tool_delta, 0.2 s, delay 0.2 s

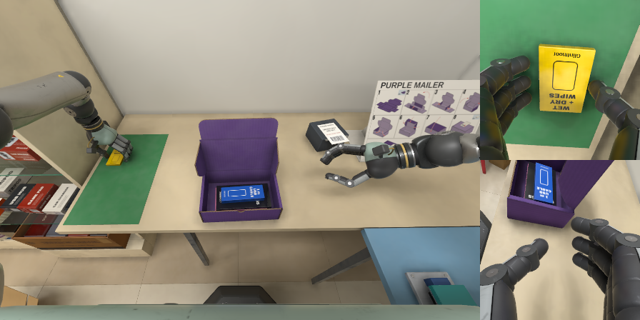R 252 424 325, -83 53 19, -7 -43 90, 26, tips 0 -22 145, 23 21 147, 0 21 147, -23 21 147. L -498 576 508, 0 100 1, -100 0 -4, 64, tips 0 42 145, 23 -40 147, 0 -40 147, -23 -40 147. Base. Head 0 50. Camera 594, 0 77 64, 100 0 0

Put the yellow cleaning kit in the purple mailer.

R500500501500500500501t500500500i500501500m500499500r500500500 L500500503499500500480t500495500i500505500m500505500r500505500 B500500500
